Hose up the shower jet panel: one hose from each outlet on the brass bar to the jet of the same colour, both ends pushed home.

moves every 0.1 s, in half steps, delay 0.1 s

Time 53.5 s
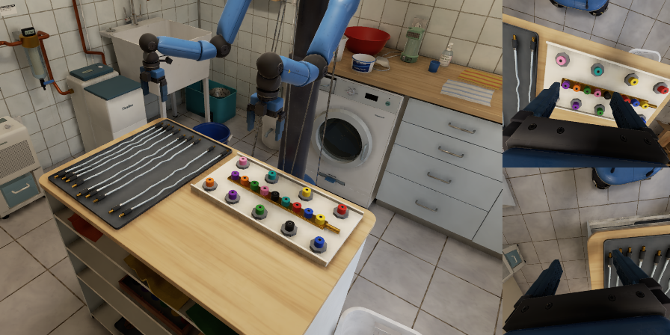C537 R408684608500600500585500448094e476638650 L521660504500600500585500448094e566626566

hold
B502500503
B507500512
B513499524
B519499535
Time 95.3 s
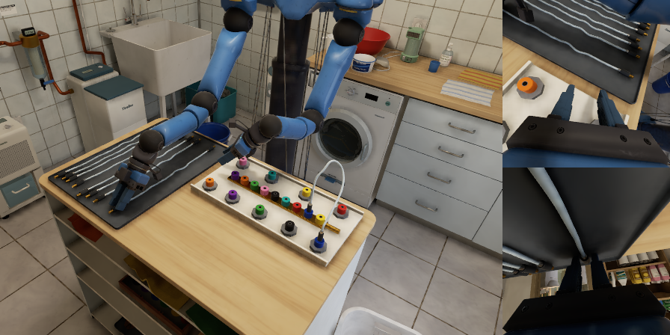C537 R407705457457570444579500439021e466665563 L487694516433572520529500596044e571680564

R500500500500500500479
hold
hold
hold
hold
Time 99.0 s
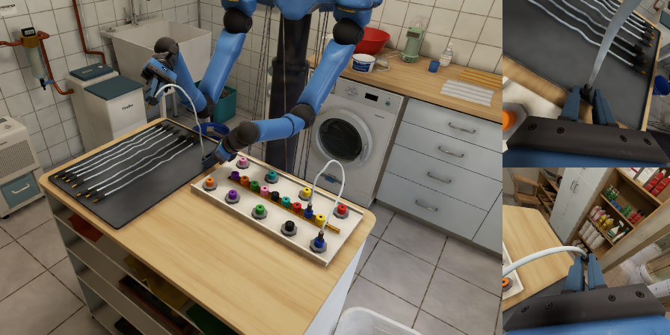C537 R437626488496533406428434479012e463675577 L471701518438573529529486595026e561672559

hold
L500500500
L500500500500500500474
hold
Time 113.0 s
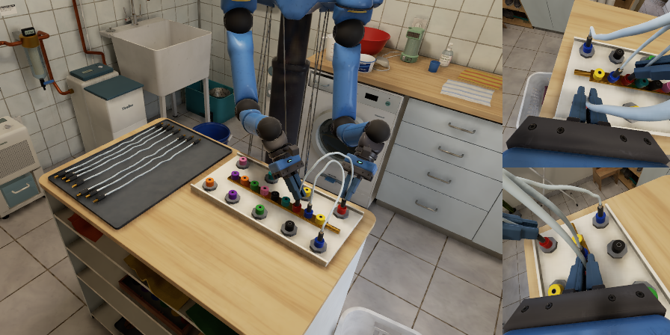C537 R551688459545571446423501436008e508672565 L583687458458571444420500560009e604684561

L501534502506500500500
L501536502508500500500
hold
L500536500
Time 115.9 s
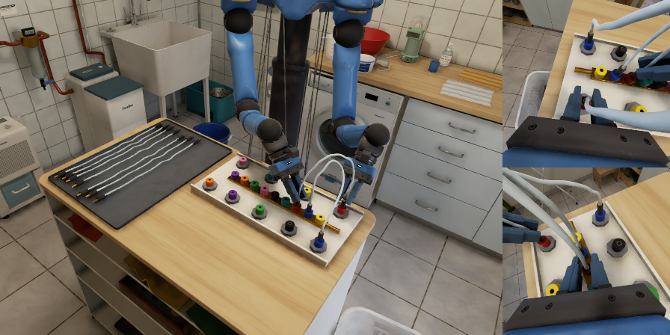C537 R550690459545572447423501436020e508672565 L584690458458571444420499560021e604684562

R465478542 L534478543
R463476542 L532476545
R461486527500496506500 L507484533502504499500
R454500508498490515500 L476498519502510499500
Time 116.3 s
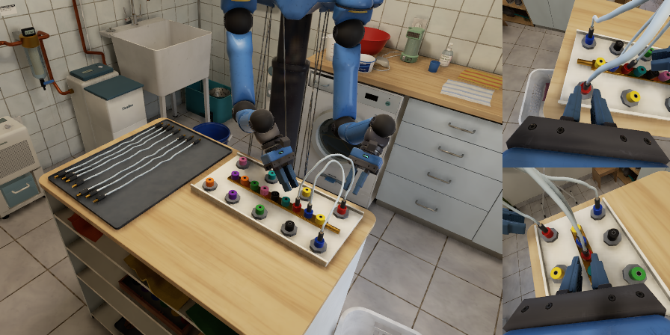C537 R544686466545572446423501436020e505677570 L589686465458571444420499560021e606687567

R428508500494482526500 L443506519499518498500
R401512501493476535500 L420506527499524498500
R386512507494472541500 L408504534501528498500
R381512510495468543500 L407504541501528498500
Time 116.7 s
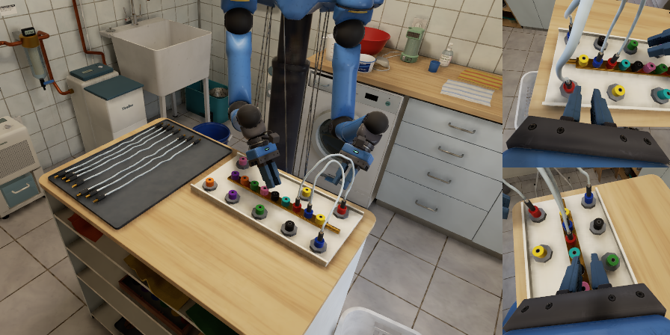C537 R528686468537577449433484427020e500677570 L579686472452572450428500569021e603687568

R381512510495468543500 L410506544500528500500
R381512510496468542500 L410506544500530500500
R381512510499468544500 L410506544500530500500
R380512508499470544500 L410506544500528500500
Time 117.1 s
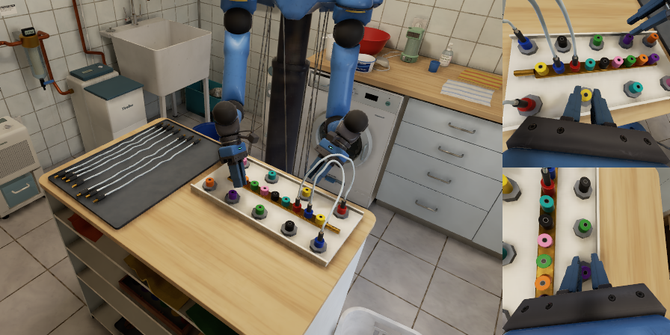C537 R504689470525584452457465417020e492676569 L561687480444573460443500582021e598688570

R379510504497470544500 L410508544500526500500
R379508502497468546500 L412506541500526500523
R378506500499468544500 L411504540501528502500
R379500496498468542500 L411502538502530501500
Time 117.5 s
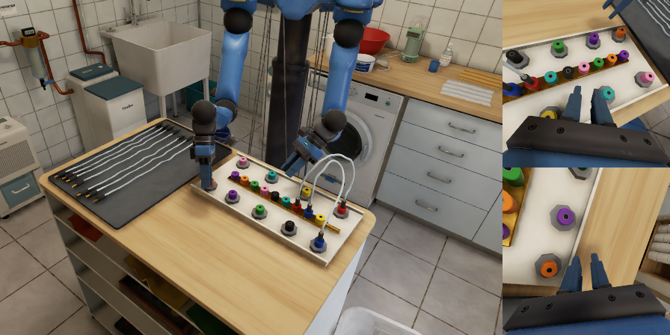C537 R477691472506589455492455411020e485675568 L541689490437573473461501592021e593688571

R379496496496468542500 L409500538501530502500
R379492496496468542500 L410498536501528502500
R380488498496468542500 L410496536500530500500
R382484499496468542500 L410492536501530502500
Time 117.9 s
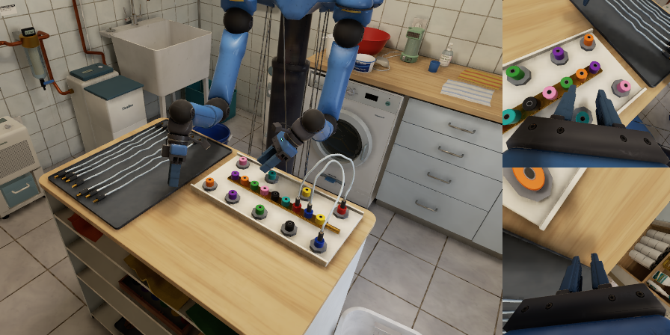C537 R450691471489587453529457414020e477674568 L521689498432573488483500599038e586686568

R381482502499470544500 L411490538501530502500
R381482504501472543500 L411490540501530502500
R382486506503472543500 L414494543501528502500
R384492505503474545500 L421500545499526504500
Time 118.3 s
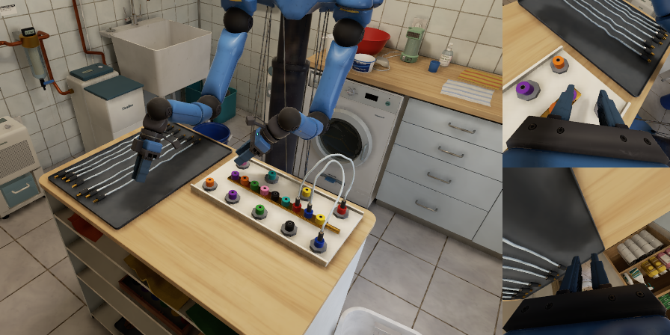C537 R419687471472580447563474427020e468671569 L498687508431572507509500600044e576681564

R396502504504478538500 L432512542499524504500
R416514501506484530500 L447522534501518502500
R449520495503492518500 L470522520500510500500
R477520491500496508500 L490522509500504500500
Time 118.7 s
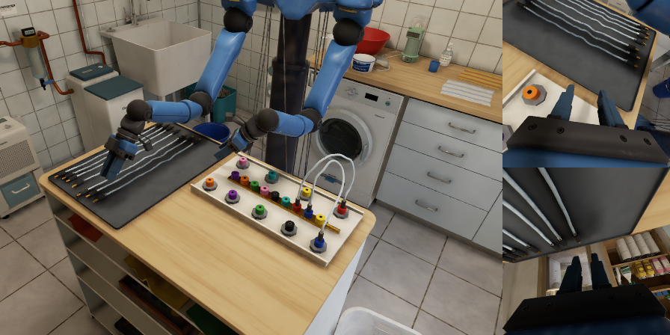C537 R396688472460572444579497439020e461669570 L482690517432571519527500596044e569678563

R495512495
hold
L502500499
hold
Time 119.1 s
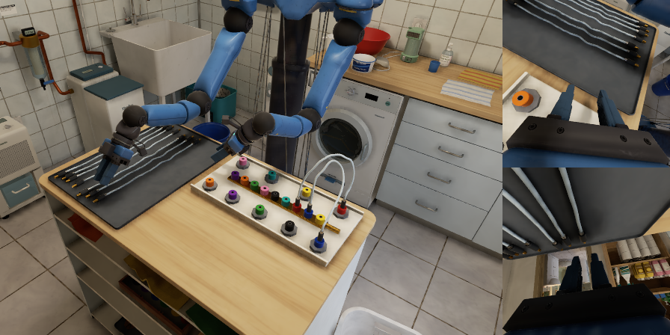C537 R393691471458571443580500440020e460668570 L481692518432571520529500596044e568678564

R498504501
R495526495
R491548490
R493554489501502502500
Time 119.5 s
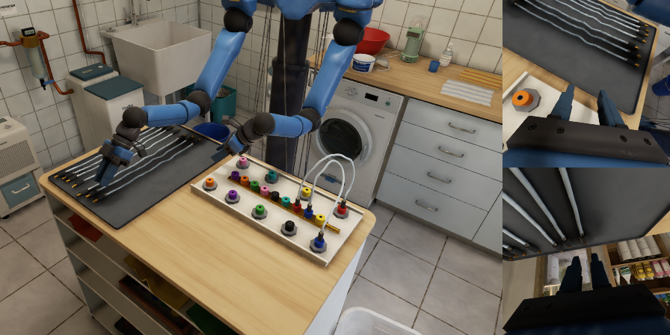C537 R392694471458571443580499440020e460668570 L481693518432571520528500596044e568679564

R496546493
R499532498500500500500
R501518502
hold
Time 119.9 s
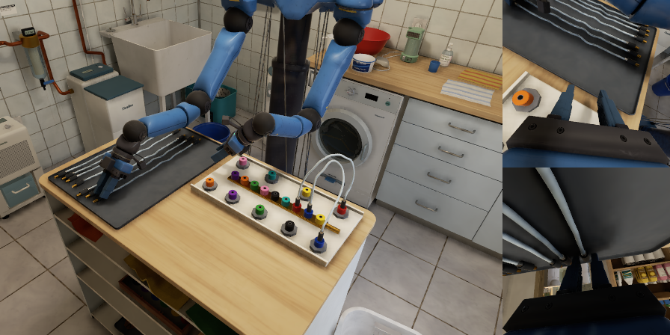C537 R391704469457571444580500440020e460668569 L481693518432571520528500596044e568679564

hold
R500500500500500500480
hold
hold
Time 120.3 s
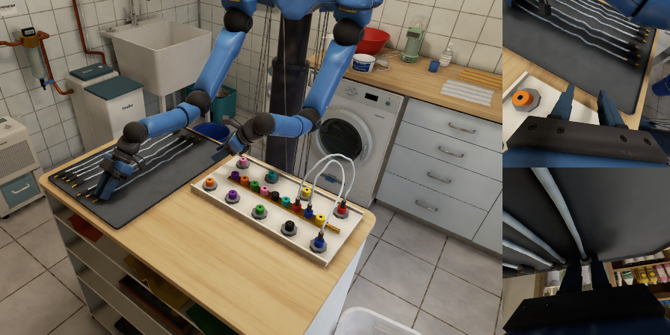C537 R391705469457571443580500440020e460668569 L481693518432571520528500596044e568679564

hold
hold
hold
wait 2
R502482501
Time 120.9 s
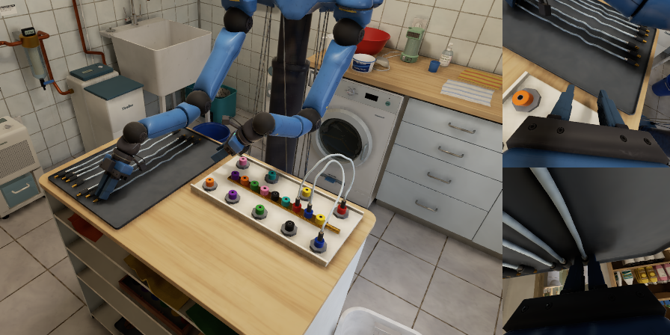C537 R391705469457571443580500440012e460668569 L481693518432571520528500596044e568679564

R503462503497502497500 L498500501
R510434508491508490500
R517410510483514484500 L501500502
R526396512475522474500 L501502502
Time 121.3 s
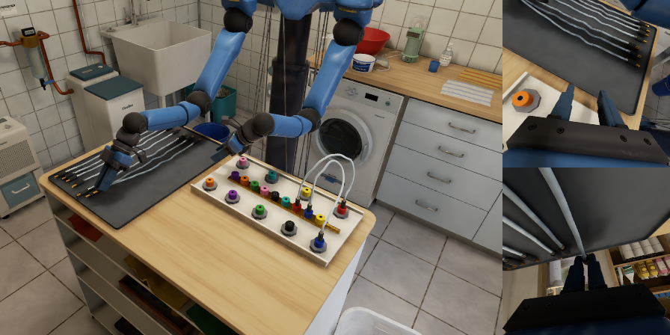C537 R393694470458570442577493437012e460668570 L480693518432571520528500596044e568678564

R532394512466528463500 L502504499
R538396513459532455500 L502504499
R545398515457532447500 L500504500
R550404516456532443500 L500504500
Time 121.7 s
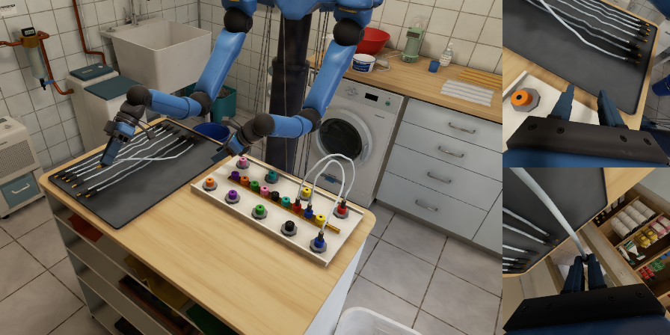C537 R400671473465564432554454429012e461670572 L481694518432571520529500596044e568679564

R552408518456530441500 L500506500
R555414521457528437500 L499506498
R558418524460526434500 L500504500
R558422526464522431500 L502504499
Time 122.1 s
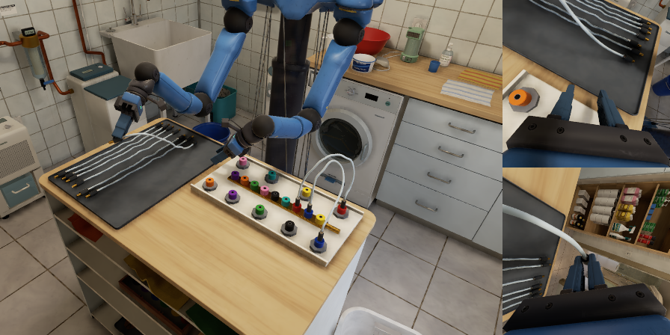C537 R412651478475554419508418443012e461672574 L481695517432571520528500596044e569679564

R561424528465520430500 L502506499
R562430532467516430500 L500506500
R562436532472514431500 L500506500
R555444529478510440500 L500504500
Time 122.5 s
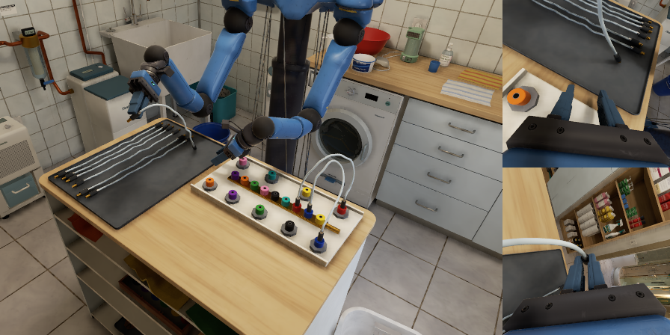C537 R424637483486543411463414465012e461674576 L481696517432571520528500596044e569679564

R546458525483506451500 L500504500
R531472517489502466500
R517484510493502479500
R507492504 L500500500
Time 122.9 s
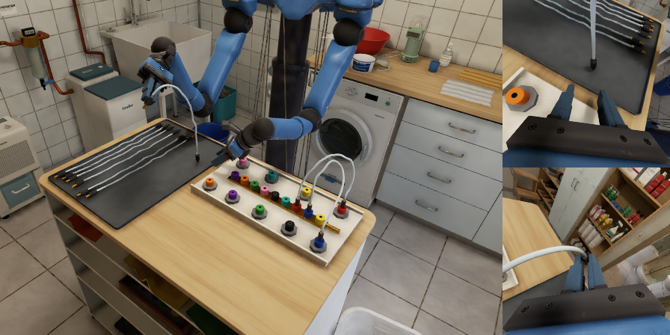C537 R434627489496534406430432478012e462675578 L481697517432571520529500596044e569679564

R502498501499500498500
hold
hold
hold
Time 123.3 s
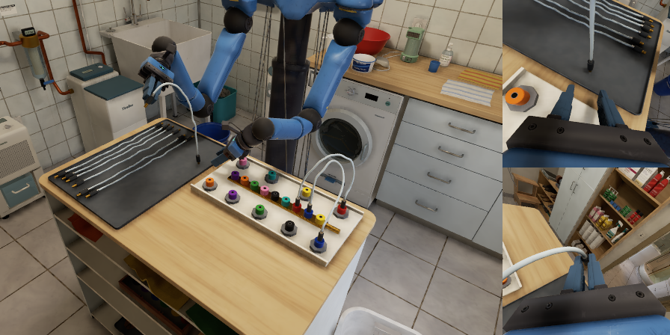C537 R435626490497533406428433479012e462675578 L481697517432571520528500596044e569679564

hold
L500498500
hold
L501498502
L501498502
hold
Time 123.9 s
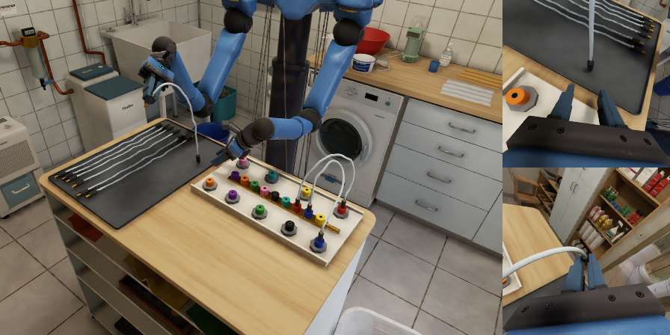C537 R435626490497533406428433479012e462675578 L481697517432571520528500596044e569679564

L494500502502502499500
L466508513514502496500
L438516522525500493490
L434516523517500495500
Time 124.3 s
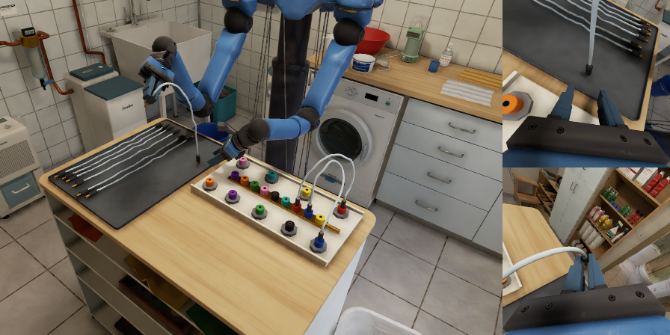C537 R435626490497533406429433479012e462675578 L478698519433571524529495596044e567677563

L443510519506500498482
L464504513
L483500506
hold
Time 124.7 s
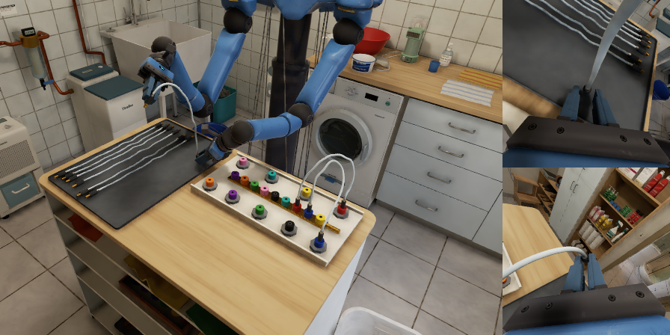C537 R435626490497533406428433479012e462675578 L465701523435570530529487595026e559672561

L500500500
L500500500500500500474
hold
hold
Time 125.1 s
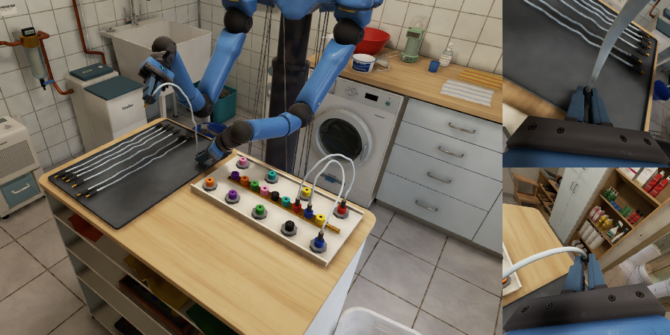C537 R435626490497533406428433479012e462675578 L464701523435570530529487595014e559672561

hold
hold
hold
R515506494503498497500 L500482500
R533518485506496492500 L503464497500498500500
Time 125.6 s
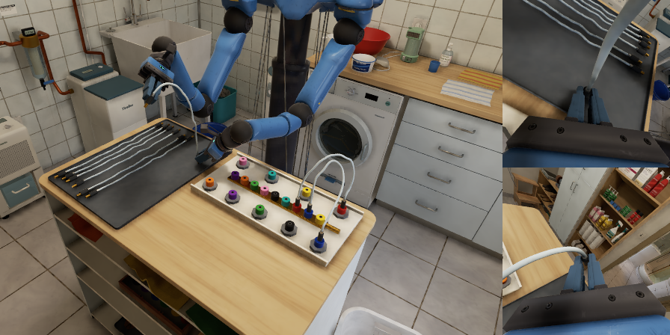C537 R435626489497533406428434479012e462675578 L464700523435570530529487595013e559672561

R561534474512494489500 L514444490498496501500
R586548463517492485500 L528434480498492501500
R599554458518492483500 L552448470498488499500
R604558456520492482500 L572470461496482499500
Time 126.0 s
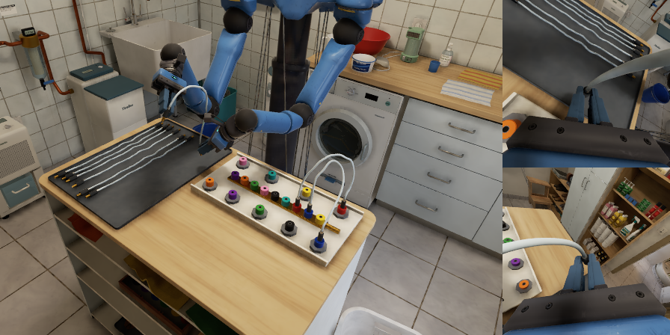C537 R447634484504541409424442471012e468676576 L467690520434570526526488596013e559672560

R605560458520490482500 L587490455496476499500
R604560461518490483500 L597504452496474499500
R602558461518490483500 L598504454496474499500
R603556459519490485500 L594498455496474499500
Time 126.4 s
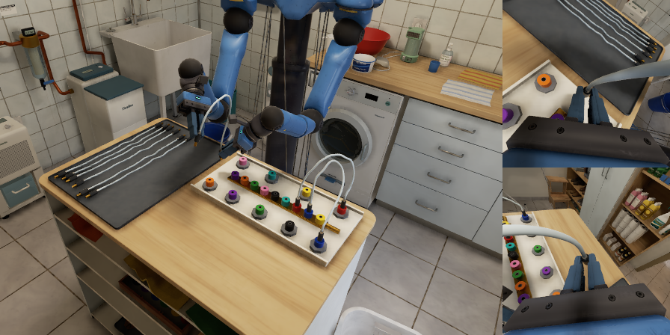C537 R471647474516553417420458458012e478677572 L486686511431571512509491599013e570678562

R602554457519490485500 L591494454497474497500
R604550456517490485500 L587490453497476497500
R605544452517492485500 L584484451498474499500
R605540452519492485500 L586478449496472499500
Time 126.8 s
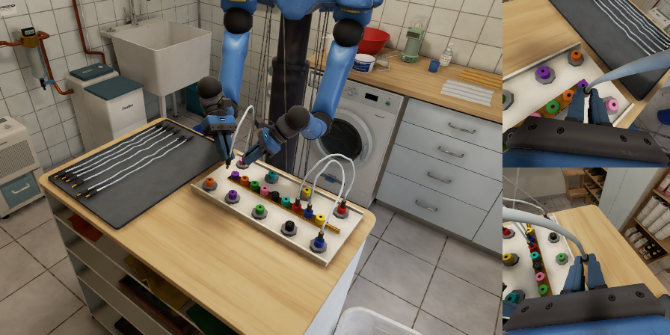C537 R494660465529561427419474447012e486675568 L507685500431572497489494599013e580682563

R606534454517492487500 L587472446496472499500
R606536456517492487500 L591468445496470499500
R602544461516494490500 L593472445494468502500
R591552468514496490500 L588484448494468502500
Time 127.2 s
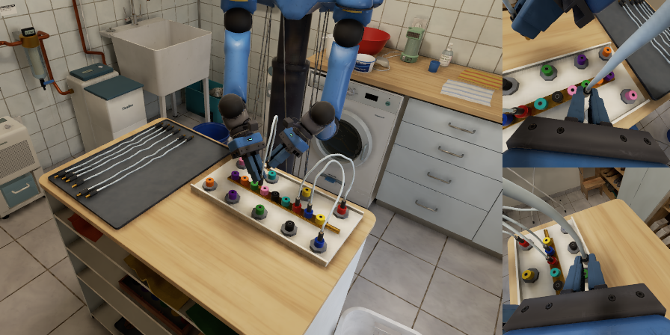C537 R518669454540568438421491439012e495669560 L527679488434572479467497594013e587683562

R567556479509496494500 L564510461496476501500
R542554487505498497500 L537534476496486501500
R519540493 L514538490498494499500
R503522497 L501526498
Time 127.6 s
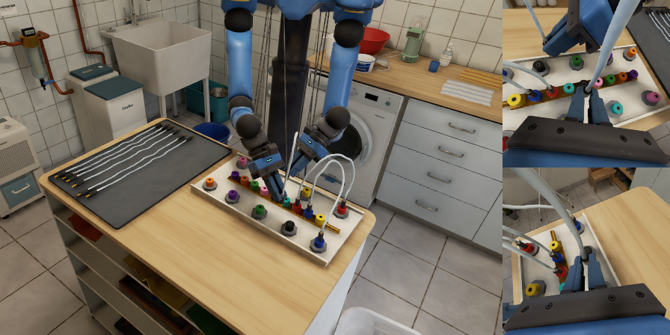C537 R535683448545571446423500437012e501665556 L542682479438570465450500587013e592685564

R498510501 L498512501500498500500
L498504501
hold
hold
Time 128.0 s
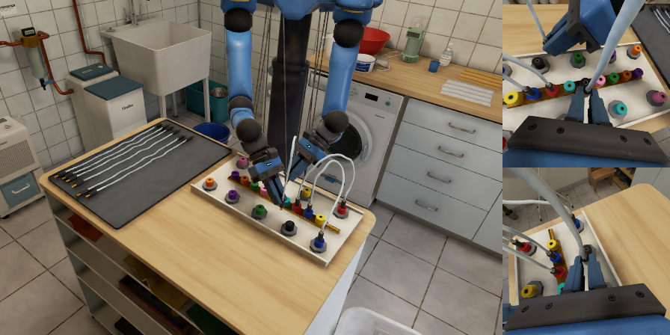C537 R534685448545571445423500437012e501666557 L542685479439570464449500586013e593686566

hold
hold
R503500497 L495500497
R523508476 L473508484
R538516455498500499500 L451516471501500498500
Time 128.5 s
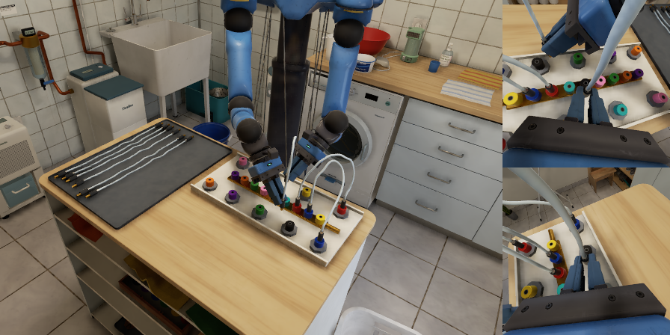C537 R535685448545571445423500437012e501665557 L541685479439570464449500586013e592686566

R531518461 L459520476
R515518480 L478520485
R505516495 L491516496
R502514501 L499514502
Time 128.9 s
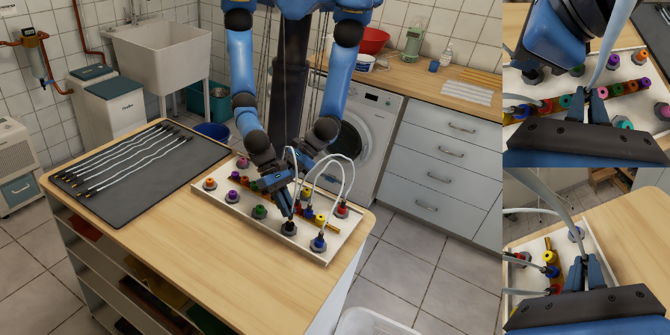C537 R541689440545570445423500437012e504659552 L533690473440571465449500586013e589684562

R501514502 L501516504
R500518500 L501518502
R500518500 L500518500
R500520500 L502520499
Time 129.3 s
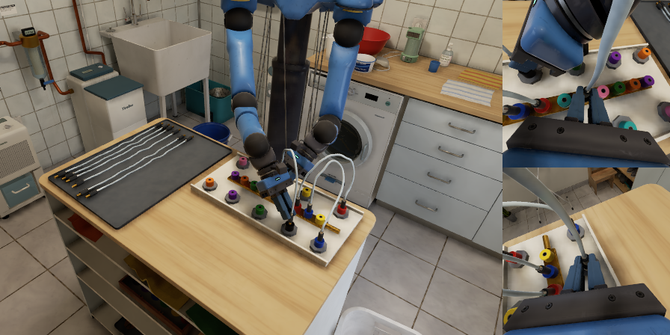C537 R541692440545569444423500437012e504659552 L533692474439571464449500586013e589685564

R500520500 L502520499
hold
hold
R500512500504500501510 L500514500503500497510
R500512500504500501509 L500514500503500497508
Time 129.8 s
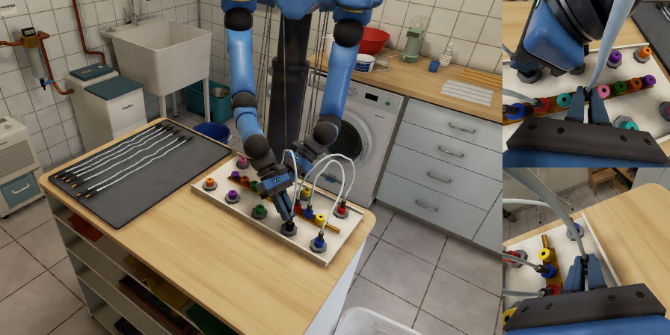C537 R541693440546569444422500437012e504660552 L533693474439570463449501586013e590685565

hold
hold
hold
hold
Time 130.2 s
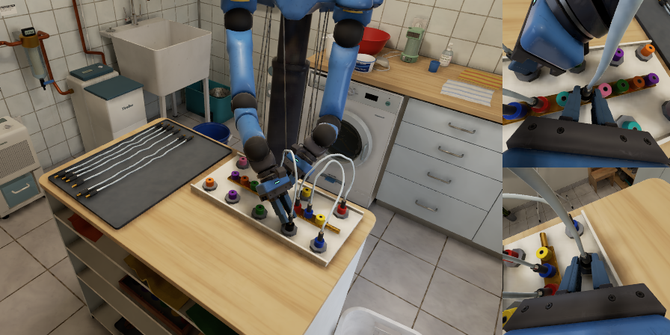C537 R541695440545570445422501437022e504660552 L533695474439571464449500586023e590685565

L501496502
hold
hold
hold
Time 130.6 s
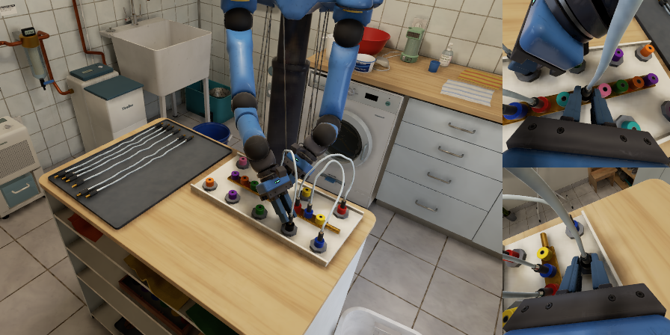C537 R541694441545570445422500437021e504659552 L533694474440571464449500586021e590685565

L500500500
hold
hold
hold
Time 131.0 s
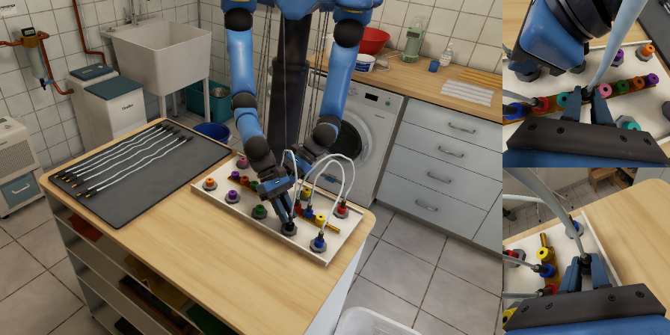C537 R541695440545570445422501437021e504659552 L533695474440571464449500586021e590685565

R508468490 L488468495
R516442481501500502487 L481442489499500502487
R511458487 L485456491
R503488497
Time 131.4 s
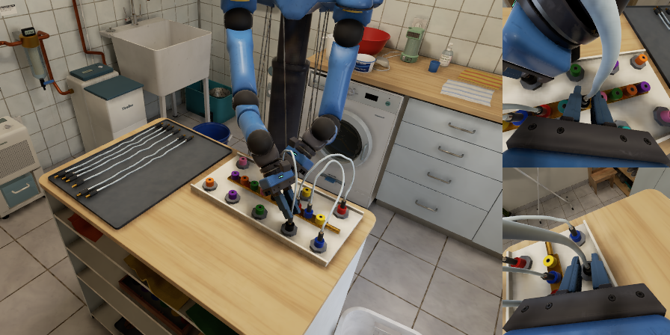C537 R543688438545570445422500437021e506656549 L531688472439571464449500586021e588683561

hold
hold
hold
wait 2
R498508501 L499508498
